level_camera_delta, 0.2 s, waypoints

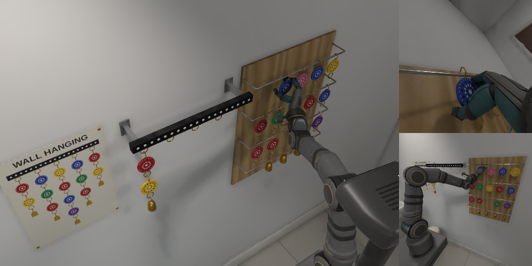R 292 851 1138, -55 0 83, 63 -64 43, 36, tips 12 13 104, 18 63 105, 3 59 105. Base. Camera 2167, 0 69 72, 100 -1 0

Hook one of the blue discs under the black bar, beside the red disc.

R519497470500500500485t500503500i500497500m500499500 B500500500
